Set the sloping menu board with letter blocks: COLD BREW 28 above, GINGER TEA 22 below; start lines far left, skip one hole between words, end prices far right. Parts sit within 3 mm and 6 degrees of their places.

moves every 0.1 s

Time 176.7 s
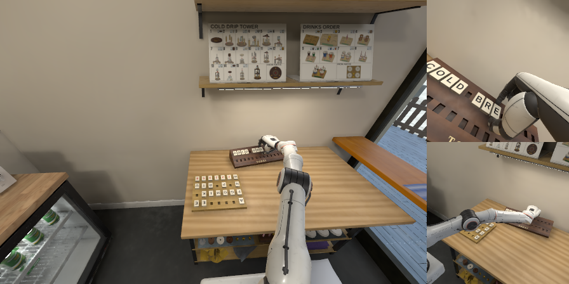C534 R595679486490590542478457587025t521535676i521599678m509562593r485560581l468559573e573607340

R500496497t500499501m500500504r500496506l502497505
R500492495m500500503r500497505l501499506
R497486493499500501500m499500503l501499506
R491482491498499504500r500500503
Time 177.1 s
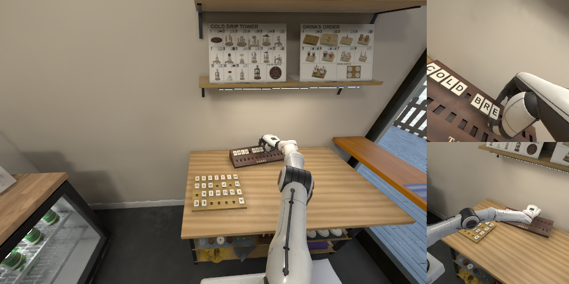C534 R595676485489590542478457588026t521533677i521600678m509561602r486555591l470555582e573603339

R477483488494498508500m500501503r500501502
R460489486489496513500m500501503r500501502
R447494484484496517500r500501502
R443496479480497519500
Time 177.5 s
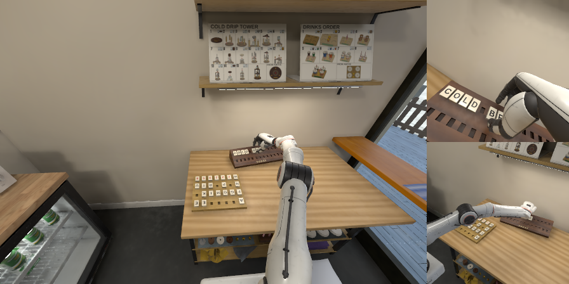C534 R579671478471592527482467592026t521533677i521600678m509561605r486556593l470556584e570597339

R444495474476498519500
R447496470472500518500
R452497468469504516500
R455498466466507514500
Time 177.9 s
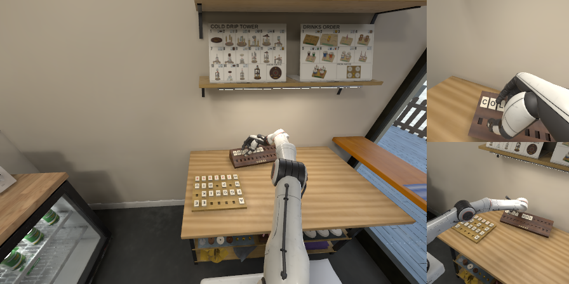C534 R557670466449586498487495599026t521533677i522600678m509561605r486557594l470556584e564594340

R461499466465510510500
R467501466464512506500
R471501467463515503500
R476502468463519500500
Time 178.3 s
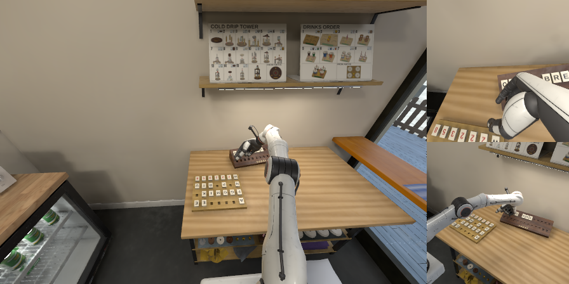C534 R539669449433566465506551586026t521533677i522600678m509561605r486557594l470556584e558593341

R481503471464521496500
R485505474466522492500
R489507476468524489500
R492508477469526487500
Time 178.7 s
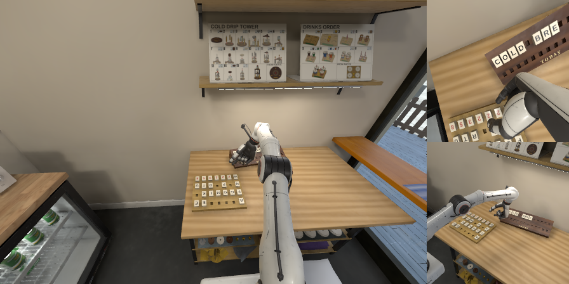C534 R532671437425554462537582542026t521533677i522600678m509561605r486557594l470556584e552592342

R496509479472527484500
R498510481474528481500
R501509481477528479500
R504509482479528477500
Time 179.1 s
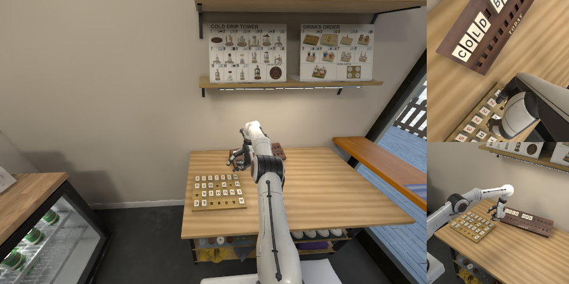C534 R531675431425560473563577493026t521533677i522600678m509561605r486557594l470556584e547592344

R506508483482529475500
R508508484484530474500
R509507483486530473500
R511505483489530471500
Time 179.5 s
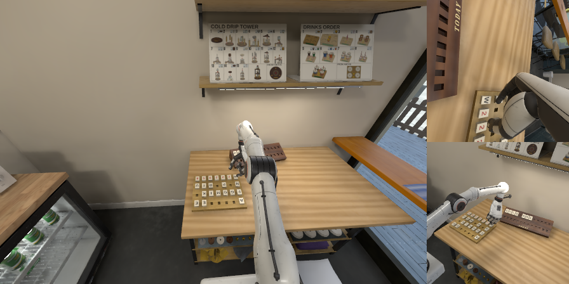C534 R536679425446583489570538440026t521533677i522600678m509561605r486557594l470556584e541594345

R511502484491529470500
R511500485494527471500
R510500487496524474500
R508497489497519478500
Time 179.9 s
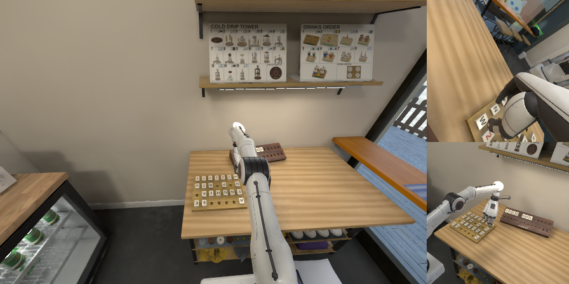C534 R543680420483598498548506412026t521533677i522600678m509561605r486557594l470556584e536596346

R505498492498513483500
R504499494499509489500
R503499496500505494500
hold
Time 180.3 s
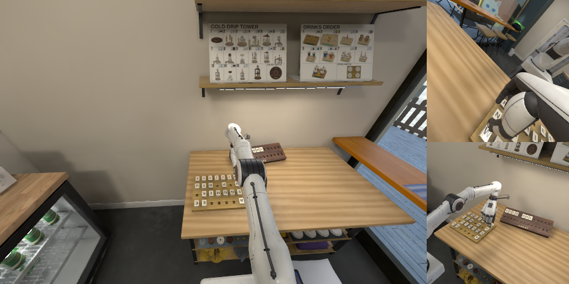C534 R546679418500600498535498406026t521533677i522600678m509561605r486557594l470556584e534599346

hold
hold
R500499498
hold
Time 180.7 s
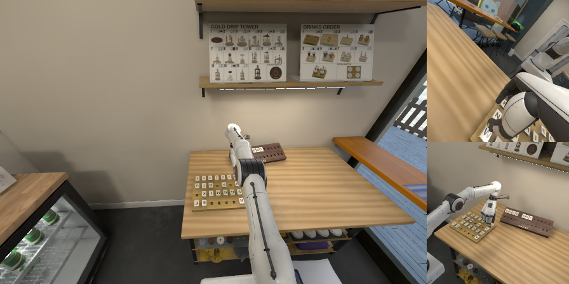C534 R546680418501600498535497406026t521533677i522600678m509561605r486557594l470556584e534599346

B500502499
B500508498
B501516495
B502525492
